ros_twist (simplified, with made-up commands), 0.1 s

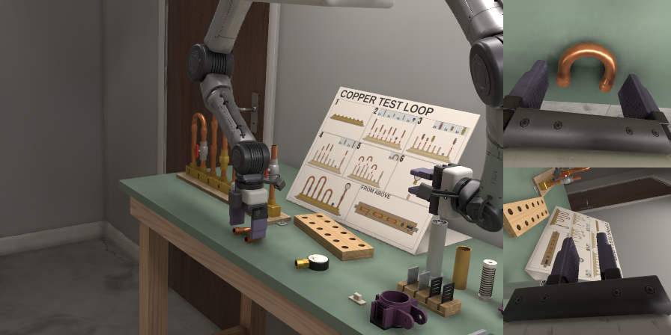R 105 -245 233, 0 100 -1, 0 1 100, 27. L -35 150 31, 0 0 -100, -8 -100 0, 94. Base. Camera -902 -1077 586, 56 79 -26, 82 -57 5

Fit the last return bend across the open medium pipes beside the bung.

right_twist: {linear: {x: 0.000, y: 0.000, z: 0.000}, angular: {x: 0.00, y: 0.00, z: 0.00}}
right_gripper: {position: 0.026}
left_twist: {linear: {x: 0.006, y: -0.003, z: -0.052}, angular: {x: 0.00, y: 0.00, z: 0.00}}
left_gripper: {position: 0.094}
cmd_vel: {linear: {x: 0.000, y: 0.000}, angular: {z: 0.00}}
